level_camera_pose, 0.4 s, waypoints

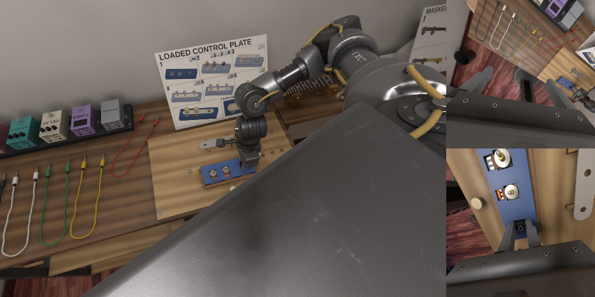R 73 692 337, -2 100 -4, -27 4 96, 23. L -519 247 210, 0 100 0, 81 0 58, 110. Head -36 60. Camera 747, 0 87 50, 100 0 0
R518673334498600496473504596023 L370562303500600500581500558110 E500500

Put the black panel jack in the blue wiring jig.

R518674334499600500473500596000 E503500
